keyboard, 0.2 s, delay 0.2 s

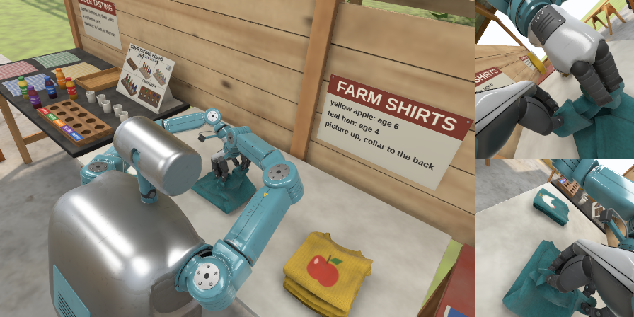R -24 787 928, 12 98 -15, -64 19 74, 2, tips 15 40 123, 21 57 125, 4 56 124. L 46 790 1002, 21 96 -15, -79 26 55, 3, tips 16 -40 122, 20 -59 124, 5 -58 124. Base. Camera 906, 3 60 80, 100 -4 0

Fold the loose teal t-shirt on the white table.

R> a7 f10 w6 k1 x2 L> a7 f9 w6 k1 l1 x3
